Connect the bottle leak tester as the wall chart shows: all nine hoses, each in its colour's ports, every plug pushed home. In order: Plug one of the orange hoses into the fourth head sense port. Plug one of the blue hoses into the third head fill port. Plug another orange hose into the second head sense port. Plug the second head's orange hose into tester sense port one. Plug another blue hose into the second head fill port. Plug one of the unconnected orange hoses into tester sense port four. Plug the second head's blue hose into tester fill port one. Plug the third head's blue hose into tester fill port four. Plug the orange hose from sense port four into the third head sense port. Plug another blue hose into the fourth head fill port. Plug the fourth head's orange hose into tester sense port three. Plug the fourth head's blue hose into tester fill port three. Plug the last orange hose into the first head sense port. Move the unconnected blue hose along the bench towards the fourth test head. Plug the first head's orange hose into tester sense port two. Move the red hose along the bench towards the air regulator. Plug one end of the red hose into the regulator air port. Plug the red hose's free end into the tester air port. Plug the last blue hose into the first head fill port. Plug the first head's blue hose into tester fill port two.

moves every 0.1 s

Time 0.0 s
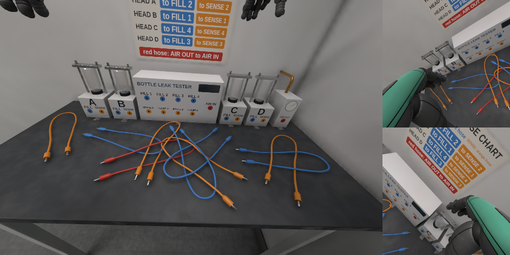C536 R542491352500600500474500597096t515488623i521606624m504606625r487607622l472604602e593502286 L455498293500600500525500403096t515512623i521394624m504394625r487393622l472396602e399493229 E485523

hold
R500497499 L500497499
R501490498e499494500 L501491498e500500509
R501483497501500500500e499488499 L501484497501500500500e500497514
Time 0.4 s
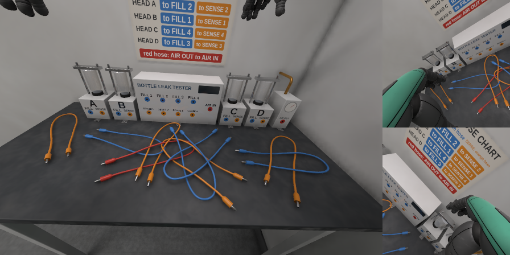C535 R542491352500600500474500597096t515488623i521606624m504606625r487607622l472604602e592503287 L455498294500600500525500403096t515512623i521394624m504394625r487393622l472396602e399495231 E485523

R500476497e498481497 L501477497e501491512
R500474497e495477497 L500474497e504487510
R500473498e494476497 L500473499e505485508
R500477500e496478496 L500478500e504485505
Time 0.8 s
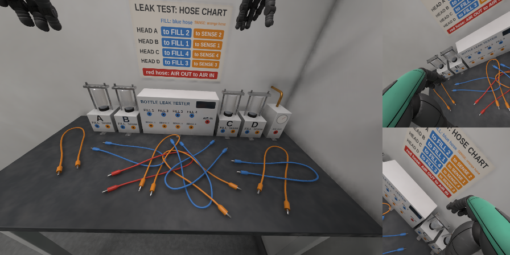C533 R541491356500600501474499597096t515488623i521606624m504606625r487607622l472604602e589504291 L454498298500600501525501403096t515512623i521394624m504394625r487393622l472396602e399500241 E485523

R500480501e498479496 L500480501e503485503
R500481501e499479496 L500480501e503484502
R500480500e499478496 L500480500e503484502
R500479500e498478496 L500479500e503484502
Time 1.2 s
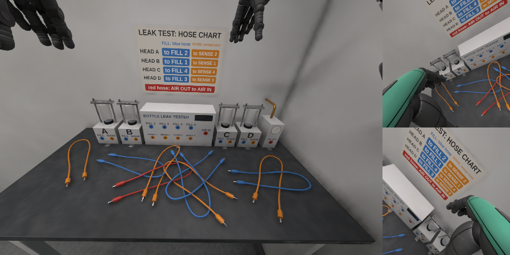C530 R539494362500600501474499596096t515488623i521606624m504606625r487607622l472604602e586507295 L452501304500600500525500403096t515512623i521394624m504394625r487393622l472396602e399506247 E485523

R500478501e497477496 L500478500e504484503
R500479501e497477496 L500479501e504484503
R500482501e498479496 L500481501e503486503
R500483501e498480497 L500482501e503487503
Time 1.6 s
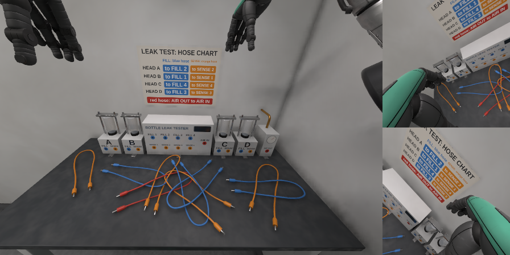C528 R538496367500600501473499596096t515488623i521606624m504606625r487607622l472604602e584508298 L451503308500600500525500403096t515512623i521394624m504394625r487393622l472396602e400510253 E485523

R499483502e497481498 L500483502e503486502
R499486502500500500500e499483498 L500486502e501485499
R500492501e502488499 L499492501e499489498
R500498501
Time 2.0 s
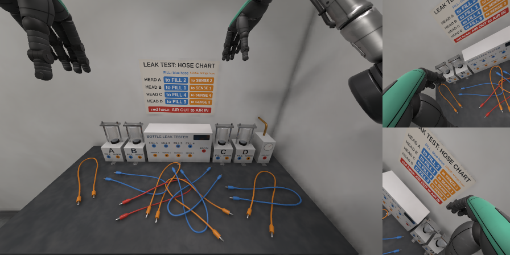C526 R537499371500600501473499596096t515488623i521606624m504606625r487607622l472604602e583509300 L450507312500600500525500403096t515512623i521394624m504394625r487393622l472396602e399513256 E485523

L500500501499500500500
R500500501499500500500
R500498500
hold
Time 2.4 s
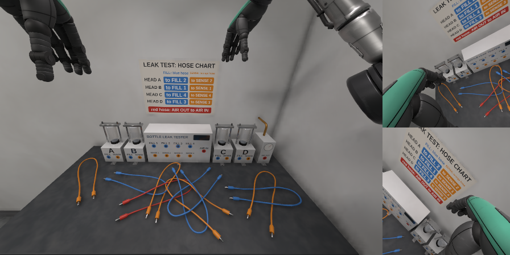C526 R536500371500600500473500596096t515488623i521606624m504606625r487607622l472604602e582509300 L450507312500600499525499403096t515512623i521394624m504394625r487393622l472396602e399512255 E485523

E503506
E516526
E535556
E550580
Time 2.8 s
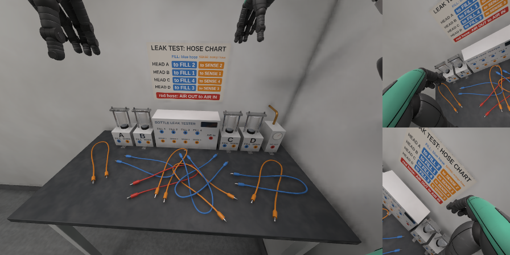C534 R548496368500600500482500598096t515488623i521606624m504606625r487607622l472604602e588506294 L457503317500600500517500402096t515512623i521394624m504394625r487393622l472396602e402509265 E490531

E554586
E543568
hold
hold
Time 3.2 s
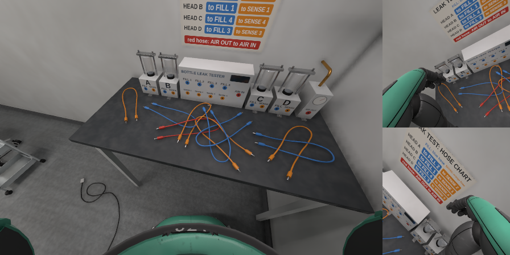C549 R571491361500600500498500600096t515488623i521606624m504606625r487607622l472604602e598500281 L473498325500600500501500400096t515512623i521394624m504394625r487393622l472396602e410504283 E499546

hold
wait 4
Lm500501500
Li498500500m500515500r500508501l500501501
Li496500500m500547485r500538496l502520507
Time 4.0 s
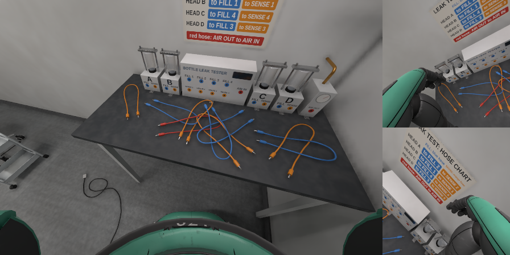C550 R573490360500600500499500600096t515488623i521606624m504606625r487607622l472604602e599500280 L474497326500600500499500400096t515512623i521394624m504399625r488395622l472396602e410503284 E500547

Li495500500m501554465r502562471l505552498
Lm502539454r502551451l507561471
Li498500500m502515466r503523453l505538452
Ll502511465
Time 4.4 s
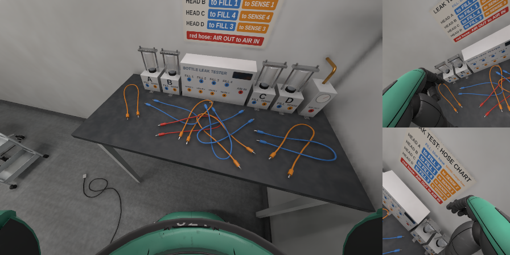C550 R573490360500600500499500600096t515488623i521606624m504606625r487607622l472604602e599500280 L474497326500600500499500400072t515512623i516396624m506455579r490460575l479462576e410503284 E500547

Ll500499484
Lr500500498l501500497
Rm500499500 Lr500500499l500500498
Ri498500500m500485500r500492501l500499501
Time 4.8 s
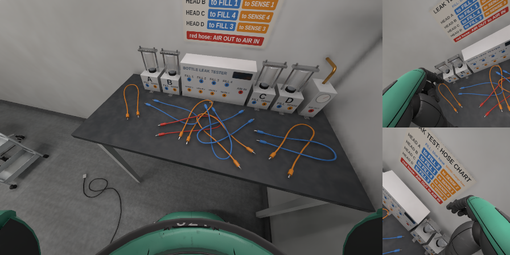C550 R573490360500600500499500600096t515488623i521606624m504606625r487607622l472604602e599500280 L474497326500600500499500400072t515512623i515394624m506456574r490460567l479462561e410503284 E500547

Ri496500500m500453485r500462496l502480507
Ri495500500m501446465r502438470l505448498 Ll500500499
Rm502461454r503449450l507439471
Ri498500500m502485466r503477453l505462452
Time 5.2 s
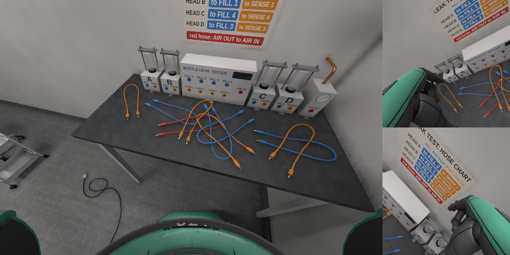C550 R573490360500600500499500600073t515488623i516604624m505548590r489543591l477549598e599500280 L474497326500600500499500400072t515512623i515394624m506456574r490460566l478461560e410503284 E500547

Rl502489465
Rr500500492l500501484
Rl501500497
Rl500500498 B501501497
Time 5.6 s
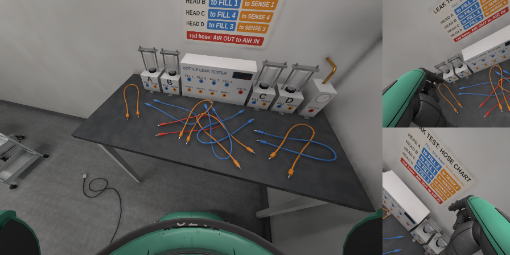C550 R573490360500600500499500600072t515488623i515606624m506544574r490540567l479539561e599500280 L474497326500600500499500400072t515512623i515394624m506456574r490460566l478461560e410503284 E500547

B505506488
B511512474
B517518461
B523523450
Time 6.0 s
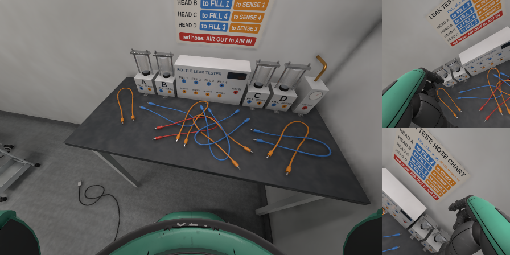C550 R573490360500600500499500600072t515488623i515606624m506544574r490540567l478539560e598500281 L474497326500600500499500400072t515512623i515394624m506456574r490460566l478461560e410503285 E500547

B527528440
B531531432
B533533427
B534534425
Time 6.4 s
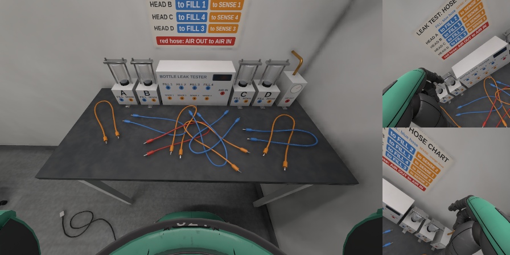C550 R573490360500600500499500600072t515488623i515606624m506544574r490540567l478539560e599500280 L474497326500600500499500400072t515512623i515394624m506456574r490460566l478461560e411503285 E500547

B534534425
B533533427
B530530433
B527527441
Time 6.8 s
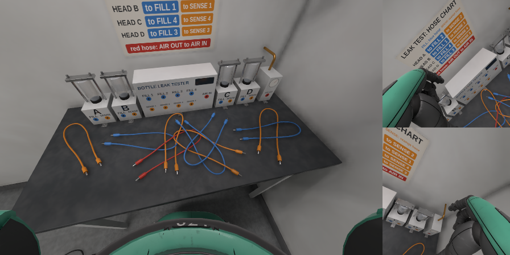C550 R573490360500600500499500600072t515488623i515606624m506544574r490540567l478539560e599500279 L474497326500600499499499400072t515512623i515394624m506456574r490460566l478461560e411503288 E500547

B522522452
B516517463
B510511477
B504505490
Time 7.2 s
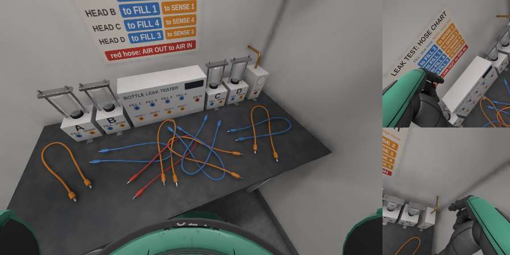C551 R573490360500600500499500600072t515488623i515606624m506544574r490540567l478539560e599500279 L474497326500600499499499400072t515512623i515394624m506456574r490460566l478461560e411503284 E500547

hold
hold
hold
hold
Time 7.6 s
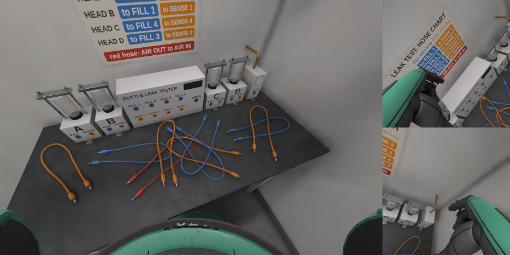C550 R573490360500600500499500600072t515488623i515606624m506544574r490540567l478539560e598500280 L474497326500600500499500400072t515512623i515394624m506456574r490460566l478461560e410503285 E500547

hold
R484496501505495509500t500505501i500495501
R468492499510491519500t500511502i500490502
R457492493511489528500t500512501i500488501
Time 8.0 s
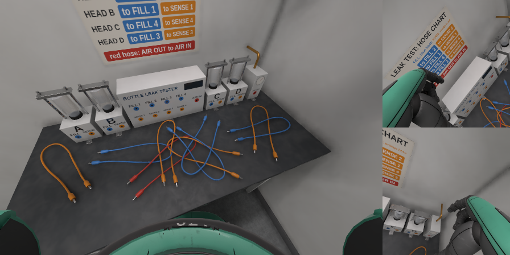C551 R568489360491600504495495600067t515491624i515602625m506544574r490540567l478539560e601503279 L474497326500600499499499400072t515512623i515394624m506456574r490460566l478461560e411503284 E500547

R451492487508488535500t500511499i500487494
R450490481503489542500t500509493i500489490
R453487478497491547500t500511487i501489484
R463483478491494550500t501511484i501489488
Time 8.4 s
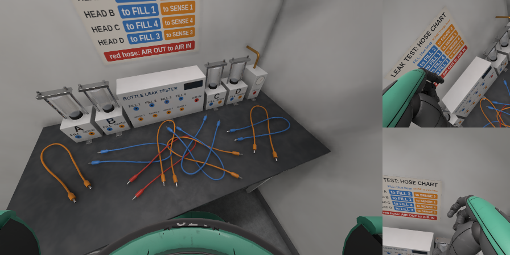C550 R543484353434575506487481597039t515509618i516582614m506544574r490540567l478539560e610516278 L474497326500600500499500400072t515512623i515394624m506456574r490460566l478461560e410503284 E500547

R474480481486497550500t501510488i501489493
R488479489483500549500t501512494i501490498e516528488
R500480497480503547500t501510498i501495500e515524486
R512484506478506546500t500503500i500496500e515520483
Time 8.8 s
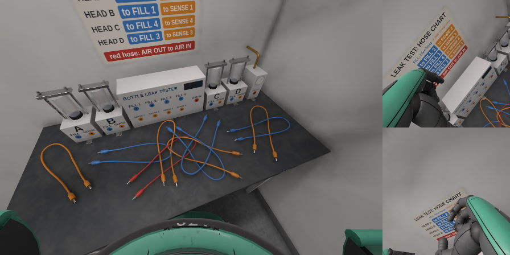C550 R535473348401514496495498600018t517523606i517569608m506544574r490540567l478539560e616528274 L474497326500600500499500400072t515512623i515394624m506456574r490460566l478461560e410503284 E500547

R521490514476508545500i500498500e516516479
R530498522475510543500t500499500
R536507527474511540500t500503500
R536513525477511534500t500501499i500498499r500500499l500500499
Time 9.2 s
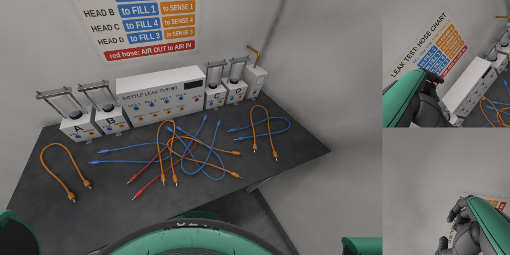C551 R548469357412455516500534594017t517524607i517567608m506544574r490540567l478539560e622532265 L474497326500600500499500400072t515512623i515394624m506456574r490460566l478461560e410503284 E500547

R532518522480510528500t500506498i501493498m500500498r500500498l501501498
R530520520481510525500t500501500i500499500m500499500r500501500l501500499e508490482
R529522519481509524500t500501501i499502501r500500501
R528525517482508523500i499504501m500500501l500500501e504503490
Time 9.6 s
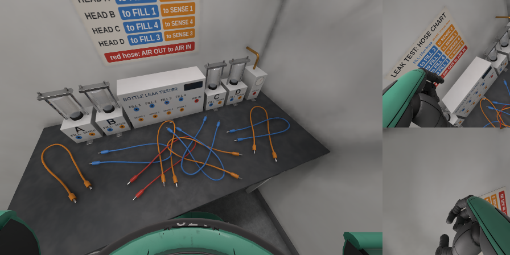C550 R562478368439434543494558581012t517527606i518565607m507543574r490540566l479539559e626531258 L474498326500600500499500400072t515512623i515394624m506456574r490460566l478461560e410503284 E500547

R528529517482508523500e502515497
R531534517481510526500e501518498
R535544518478511530500
R536552515476512531500
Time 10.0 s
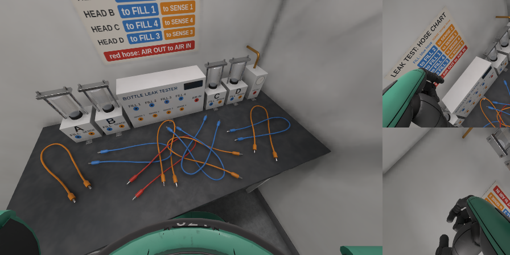C550 R576493376472433569478574563013t517527607i517567608m507544574r490540566l479539560e627536255 L474497326500600500499500400072t515512623i515394624m506456574r490460566l478461560e410503284 E500547

R533560511474512530500
R528562507475512529500
R525564505475513528500
R521566501475513527500
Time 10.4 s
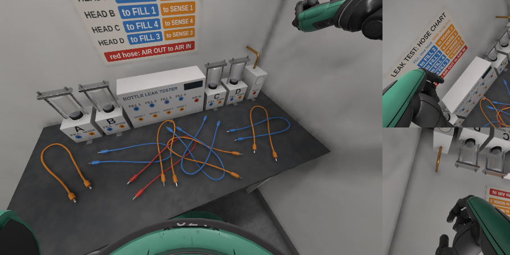C550 R590520381510460591454579540013t517527607i517567608m507544574r490540566l479539560e627540253 L474497326500600500499500400072t515512623i515394624m506456574r490460566l478461560e410503285 E500547

R517567496475512525500
R513566491475512524500e501501497
R510566487475512523500
R506565483475513523500
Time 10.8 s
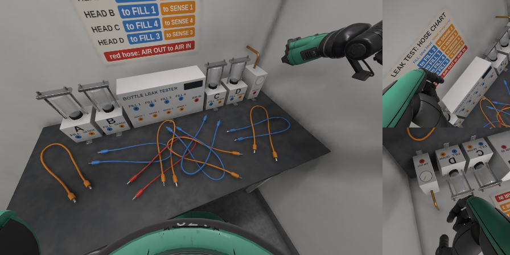C550 R597551377534503594432570522013t517527607i517567608m507544574r490540566l479539560e628541251 L474497326500600500499500400072t515512623i515394624m506456574r490460566l478461560e410503284 E500547

R503565480474513522500
R499564476473513522500
R495562472472513522500
R491559468471513521500
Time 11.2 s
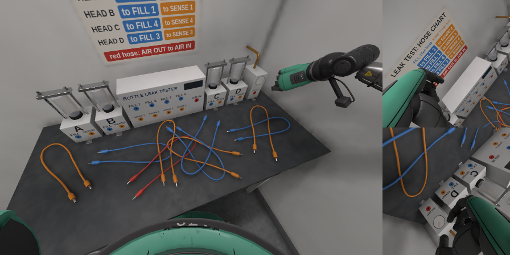C550 R598581366542551576415551512013t517527607i517567608m507544574r490540566l479539560e627544251 L474497326500600500499500400072t515512623i515394624m506456574r490460566l478461560e410503284 E500547

R487556465470513521500
R483553462468514522500
R480549459466514522500
R476542459466514522500
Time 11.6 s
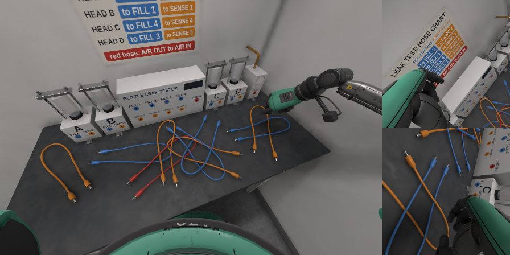C550 R592603351533585540405531512013t517527607i517567608m507544574r490540566l479539560e626549254 L474497326500600500499500400072t515512623i515394624m506456574r490460566l478461560e410503284 E500547

R474534461466514521500e494511509
R474526467468513520500e492511512
R476518474471511518500
R480512480475509515500
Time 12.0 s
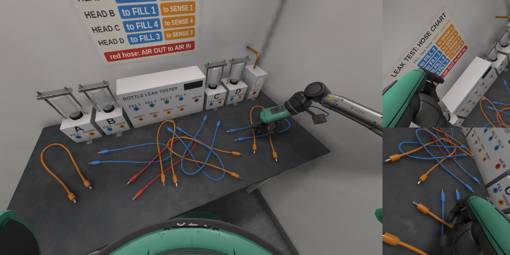C550 R578618332503599485403507522013t517527607i517567608m507544574r490540566l479539560e623554258 L474497326500600500499500400072t515512623i515394624m506456574r490460566l478461560e410503284 E500547

R483508486479507512500
R488504492486505508500
R495502497494503504500
R499500499
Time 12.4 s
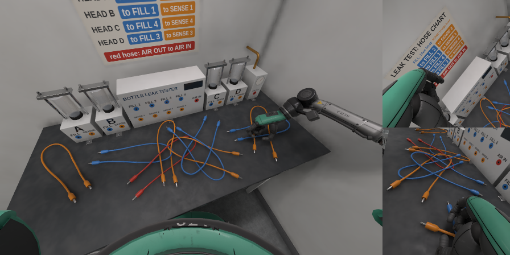C550 R573620327489593464404500529013t517527607i517567608m507544574r490540566l479539560e620558261 L474497326500600500499500400072t515512623i515394624m506456574r490460566l478461560e410503284 E500547

R500500500500500500500
hold
hold
R499501496501500499500
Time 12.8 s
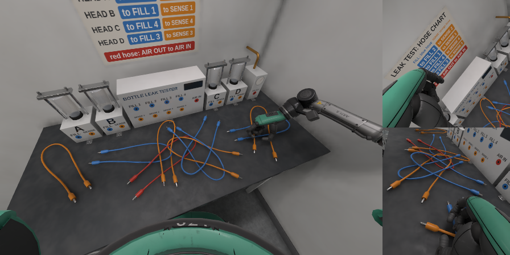C550 R573620327489593464404500529013t517527607i517567608m507544574r490540566l479539560e620558261 L474497326500600500499500400072t515512623i515394624m506456574r490460566l478461560e410503284 E500547

R497504490503499499500
R495508487504499499500
R495512488505499498500
R496515491504499499500
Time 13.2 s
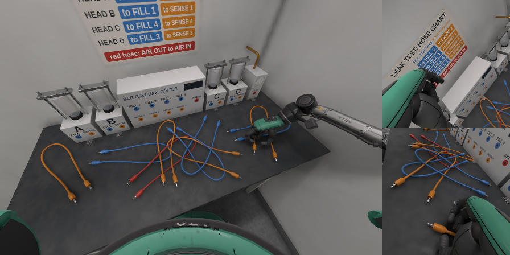C550 R571623323491594468404500528013t517527607i517567608m507544574r490540566l479539560e622557257 L474497326500600500499500400072t515512623i515394624m506456574r490460566l478461560e410503285 E500547

R498515494503500500500
R499512497
R500506499
R500503499
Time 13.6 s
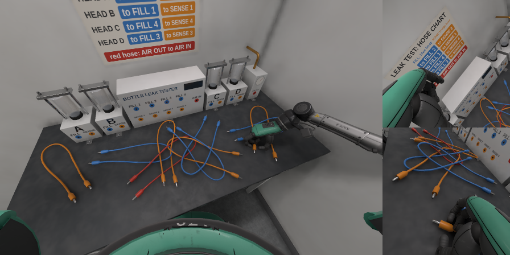C550 R570628321491595472404500528013t517527606i517567608m507544574r490540566l479539560e623558255 L474497326500600500499500400072t515512623i515394624m506456574r490460566l478461560e410503284 E500547

hold
hold
hold
Rt501505500i501495500
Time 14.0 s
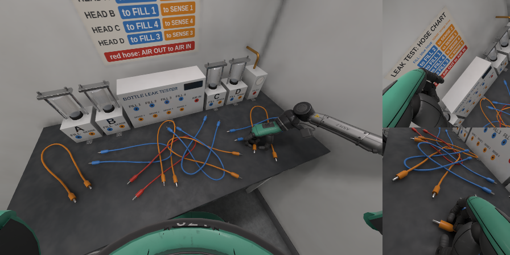C550 R571628321492596472404500528013t517527606i517567608m507544574r490540566l479539560e623558255 L474497326500600500499500400072t515512623i515394624m506456574r490460566l478461560e410503285 E500547

hold
Ri500495500
Ri500495500
R500502500
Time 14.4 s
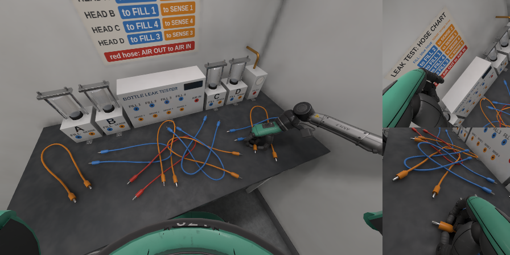C550 R571628321492596472404500528006t518532606i518562608m507544574r490540566l479539560e623558255 L474497326500600500499500400072t515512623i515394624m506456574r490460566l478461560e410503285 E500547

Rt500502500i501495500
R500501500i500498500
Rt500507497i501492496m500500499r500501498l500500499
Rt501517491i503484490m500500497r500500497l500500497
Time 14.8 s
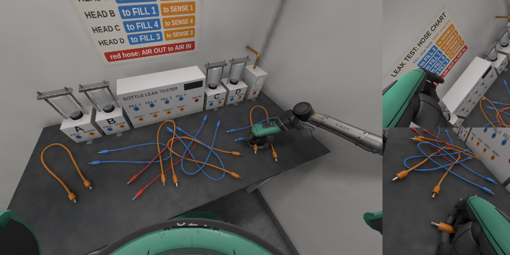C550 R570629321491596472404500528003t518533606i518558607m507544574r490540566l479539560e623558256 L474497326500600500499500400072t515512623i515394624m506456574r490460566l478461560e410503285 E500547

Rt503523486i505479485m500500497r500500497l501500497
R500501499t502521488i504481488m500500497r500500497
Rt502518490i503483490m500500497r500500497l501501497
Rt502514493i503486493m500500497r500500497
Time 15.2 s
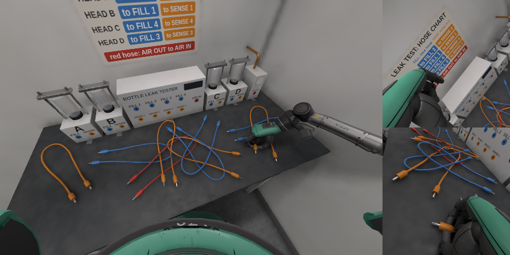C550 R570629321491596472404500528000t517536605i519557607m507544570r490540562l479539556e623558255 L474497326500600500499500400072t515512623i515394624m506456574r490460566l478461560e410503285 E500547

Rt502516491i503484490m500500497r500500497l500500498
Rt503518489i504482488m500500497r500500497l500500498
Rt503520488i504481487m500500497l500500498
Rt503521487i504480486m500500497r499501498l500501498
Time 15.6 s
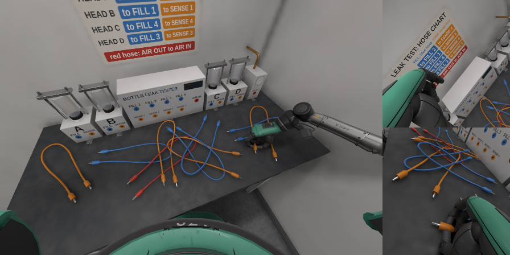C550 R570629321491596472404500528000t517536605i519556607m507544566r491540558l479540553e623558255 L474497326500600500499500400072t515512623i515394624m506456574r490460566l478461560e410503285 E500547

Rm500500497
Rm500501498r500501499l500501499
hold
Rt505521487r500501499l500501499
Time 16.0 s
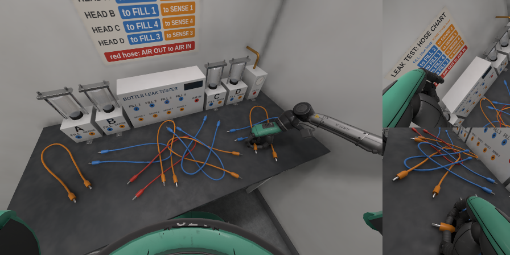C550 R570629321491596472404500528000t516536605i519557607m507544563r490541557l479541552e623558255 L474497326500600500499500400072t515512623i515394624m506456574r490460566l478461560e410503285 E500547

hold
hold
Ri504479485r500502499
hold
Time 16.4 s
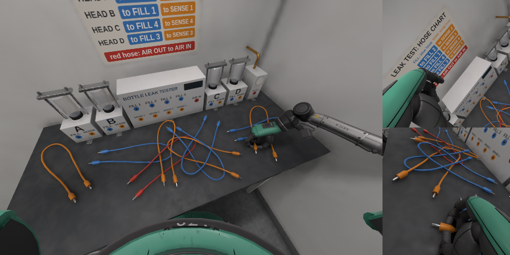C550 R570629321491596472404500528000t516536605i519557607m507545563r490542556l478542551e623558255 L474497326500600500499500400072t515512623i515394624m506456574r490460566l478461560e410503285 E500547

hold
hold
hold
hold
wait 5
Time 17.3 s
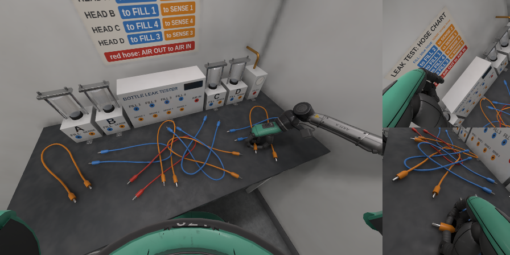C550 R570629321491596472404500528000t516536605i519557607m507545563r490543556l478542551e623558255 L474497326500600500499500400072t515512623i515394624m506456574r490460566l478461560e410503285 E500547

hold
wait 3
R500493500
R501485500
R501477500t505520488i504480486
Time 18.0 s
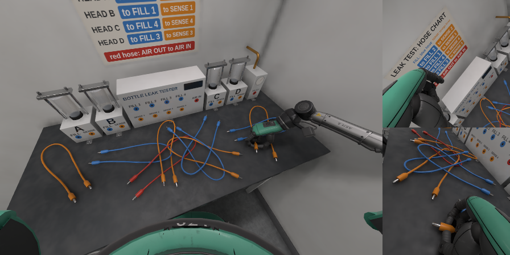C550 R570627321491595472404500528000t516536605i519557608m507545563r490543556l478542551e623557255 L474497326500600500499500400072t515512623i515394624m506456574r490460566l478461560e410503284 E500547

R500472500t504515491i503484489m500501499r499500499l500500499
R499470500t503511494i502487492m500501498r499501499l500501499
R500472500t503509496i502489493
R500478500t502509496m499500500
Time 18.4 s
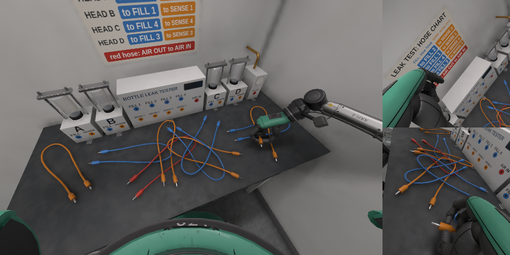C550 R571614321492596472404500528002t518535605i520557608m507546561r490544555l478543550e625553253 L474497326500600500499500400072t515512623i515394624m506456574r490460566l478461560e410503285 E500547

R500483500m500500501r500500501l500499501
R500490500r500499501
R500496500
hold
